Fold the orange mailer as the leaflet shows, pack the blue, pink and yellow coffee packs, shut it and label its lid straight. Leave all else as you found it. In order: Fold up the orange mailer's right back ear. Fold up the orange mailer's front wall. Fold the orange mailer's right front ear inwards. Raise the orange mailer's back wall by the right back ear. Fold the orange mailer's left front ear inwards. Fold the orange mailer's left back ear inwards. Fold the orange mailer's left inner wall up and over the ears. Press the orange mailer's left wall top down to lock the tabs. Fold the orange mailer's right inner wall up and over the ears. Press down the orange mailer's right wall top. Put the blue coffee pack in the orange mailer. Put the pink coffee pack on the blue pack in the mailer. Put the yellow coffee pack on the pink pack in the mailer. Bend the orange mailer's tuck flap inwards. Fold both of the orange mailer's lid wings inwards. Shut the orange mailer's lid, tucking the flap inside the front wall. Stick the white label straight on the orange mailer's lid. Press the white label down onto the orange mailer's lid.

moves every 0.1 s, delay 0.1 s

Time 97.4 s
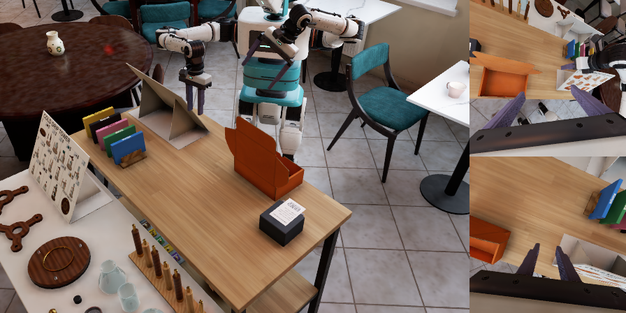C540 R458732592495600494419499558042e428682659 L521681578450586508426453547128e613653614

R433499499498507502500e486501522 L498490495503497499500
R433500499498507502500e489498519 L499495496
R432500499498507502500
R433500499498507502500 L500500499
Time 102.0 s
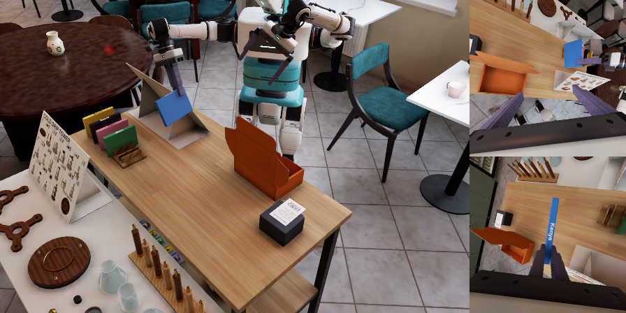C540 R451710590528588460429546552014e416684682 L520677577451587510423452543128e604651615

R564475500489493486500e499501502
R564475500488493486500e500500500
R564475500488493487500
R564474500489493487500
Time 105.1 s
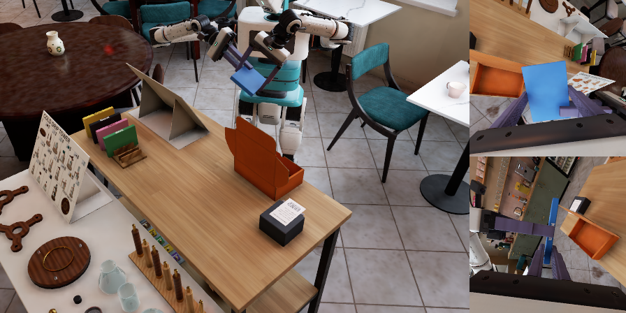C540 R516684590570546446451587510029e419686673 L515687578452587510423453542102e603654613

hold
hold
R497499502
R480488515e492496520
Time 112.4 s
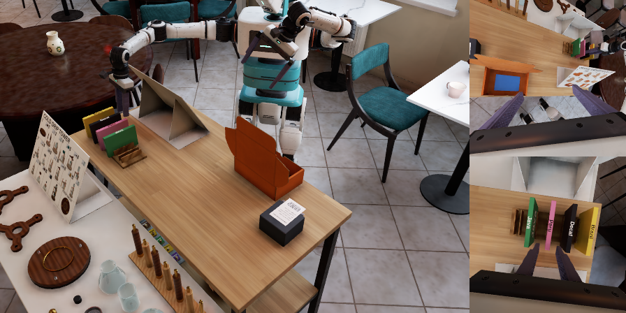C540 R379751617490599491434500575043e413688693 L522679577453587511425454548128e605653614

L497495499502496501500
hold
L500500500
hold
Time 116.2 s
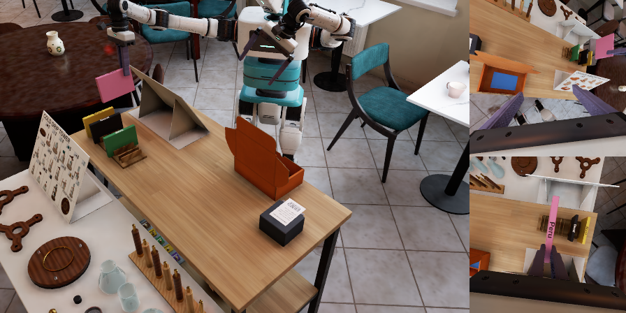C540 R394700612499598481430513570014e417671684 L520677577451587511423452542128e604651614

R567494487490494488500
R568493487490494487500
R567493488490494487500
R566493488490494488500
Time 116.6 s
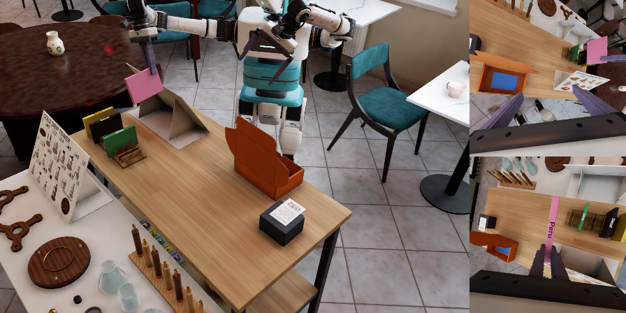C540 R423696606517593467428535560014e415675690 L520677577451587511423452542128e604652614

R567493488490494488500e498504505
R567492488490493488500e499502502
R567491488490494488500e499504501
R567492488490494488500e500503497
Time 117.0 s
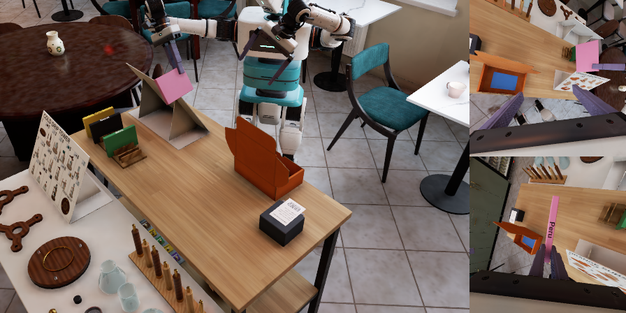C540 R456693600537581455431557545014e414678692 L520677577451587511423452542128e604651614

R567492488490494488500
R566491489490494488500
R566490489489494488500
R566490489489494488500
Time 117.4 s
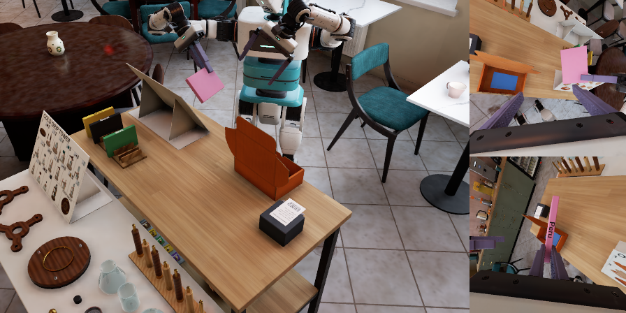C540 R484689595554567448438573529014e415679688 L520677577451587511423452542128e604651614

R565490490490494488500e505500483
R557492491491494489500e506499483 Le500497502
R546493492492495491500
R533495495494497494500
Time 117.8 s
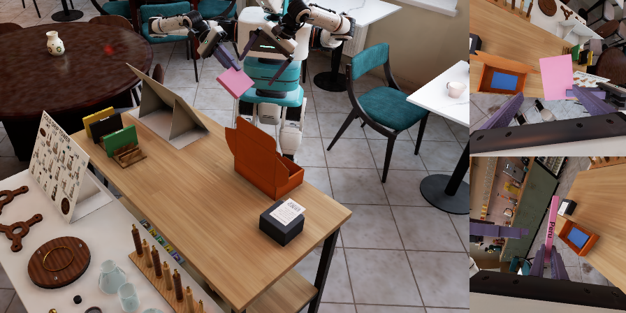C540 R509685591567551446448584514014e417679680 L520677577451587511423452542128e604651615

R523496497496498496500
R513497498498499497500
R506499499
R502500499
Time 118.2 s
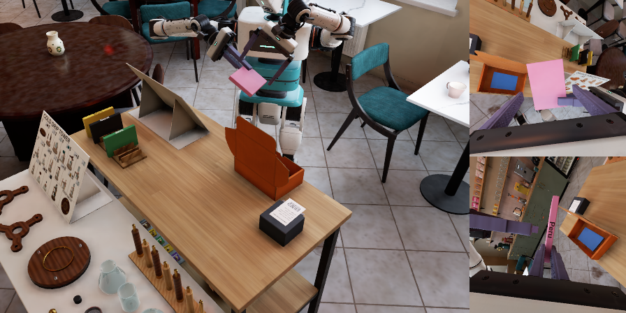C540 R516684590570546445451587510014e418679677 L520677577451587511423452542128e604651615

hold
hold
hold
L494508498
L489516497500500499500
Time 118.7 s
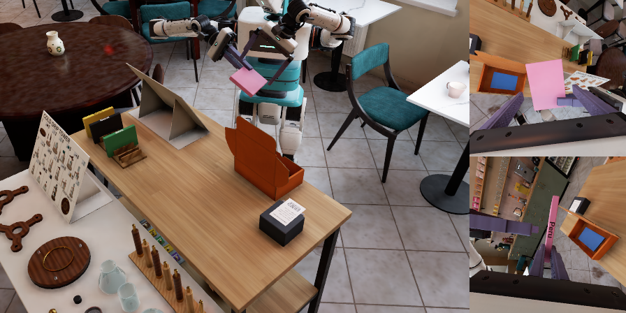C540 R516684590570546445451587510014e418679677 L520677577451587511423452542128e604651615

L487520499
L488519501499500500460
L492513501499500500500
L497506500
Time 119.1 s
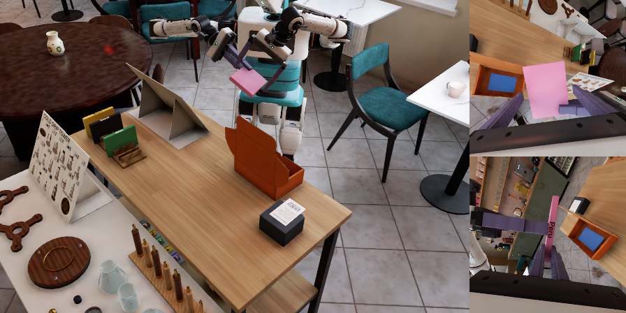C540 R516684590570546445451587510014e418679677 L515685576452587510423453543128e602654613

L498502500
hold
hold
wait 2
R500499500499500500526
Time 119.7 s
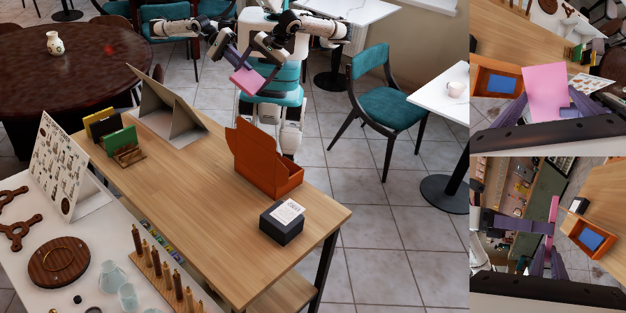C540 R516684590570546445451587511014e418679677 L514686576452587510423453543104e602654613

hold
hold
L500501500
hold
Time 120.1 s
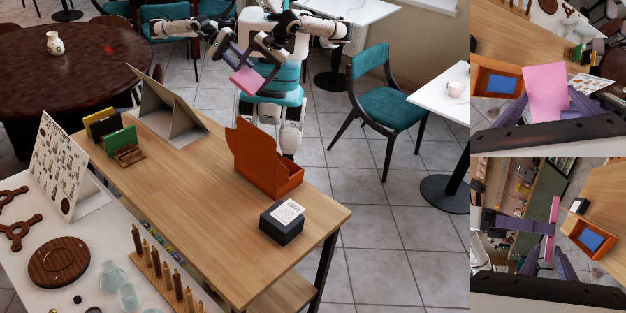C540 R516684590570546445451587510040e418679677 L514687576452587510423453543102e602654613

hold
R490494508
R471482523
R457479530503499505500 L507507502498508499500
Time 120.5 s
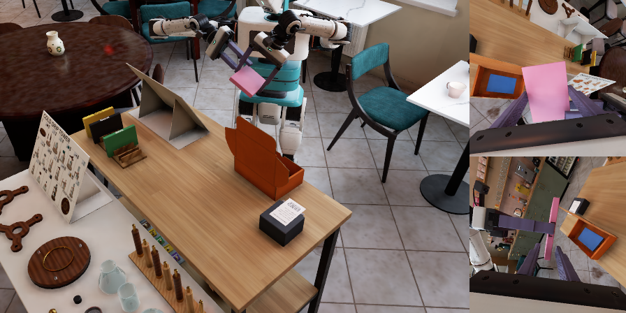C540 R510681594570546445451587510040e416680683 L514687576452587510423453543102e602655613

R454487529509496514500 L520522505494522497500
R455497524514494523500e506478495 L531535504491531496500e517513493
R455504522518493529500e512469482 L533538502490534496500e517514494
R455506522519493530500e517468476 L528538500490534496500e509516493
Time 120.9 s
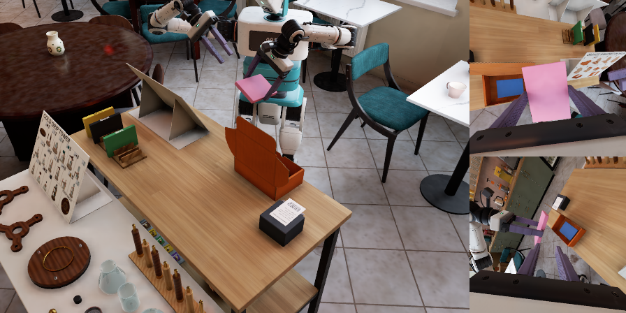C540 R492678605559569457431570518040e416675685 L524698578460590516441462571102e607658611

R457505520518494529500 L521539495490534496500e500517493
R466504515514495523500 L517542489490534495500e492517493
R480502509508497514500 L513543485490534495500e487517494
R490501504504499507500 L511543483490534496500e487517495
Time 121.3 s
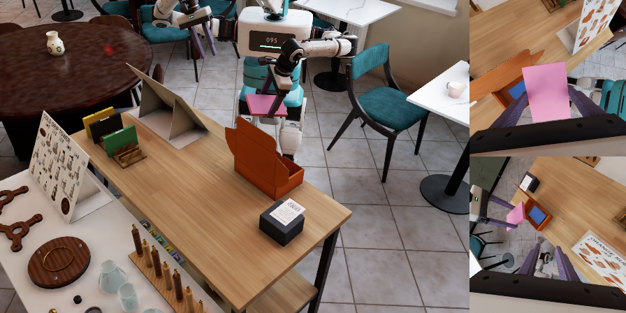C540 R476680612532593480410536523040e423664677 L533716574476595519485477596102e608666608

R496501502502500504500 L509543482489534496500e488517496
R499501500 L509543481489534496500e489517496
L509543481489534496500e493516497
L509543481489534496500e495515497
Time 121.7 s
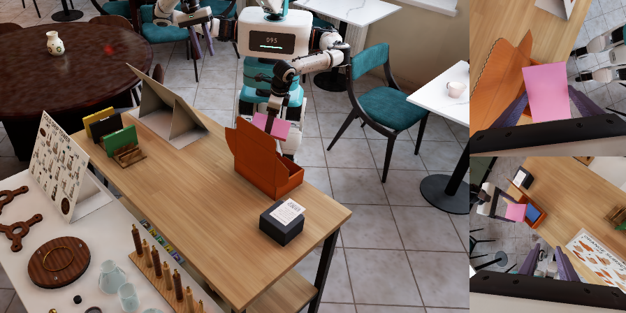C540 R474680613527595482408531524040e424662675 L537735566490599513535491593102e602674606

L508543481489534496500
L505540482492528497500
L499537486495516498500
L495530490497507499500
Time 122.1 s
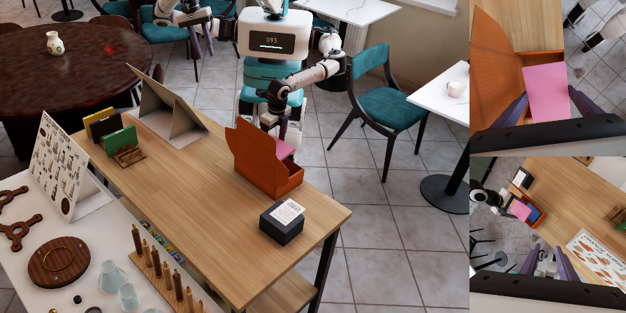C540 R474680613527595482408531524040e424662675 L540754558499600502572499569102e599682604

L495522493498503500500
L498514496
L499508498500501500500
L499503499500501500500
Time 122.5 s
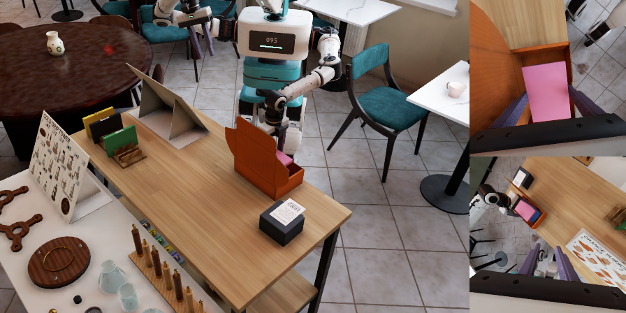C540 R474680613527595482408531524040e424662675 L538763556499600500575500566102e596688604

hold
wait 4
L500499500
hold
L500499500
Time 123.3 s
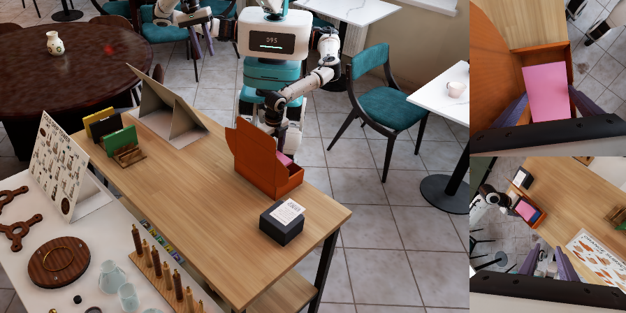C540 R474680613527595482408531524040e424662675 L538763556499600500575500566102e595689604

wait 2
L500511501
L500523501
R500500500 L500529501e497510500
L500528500499500499500e496512501
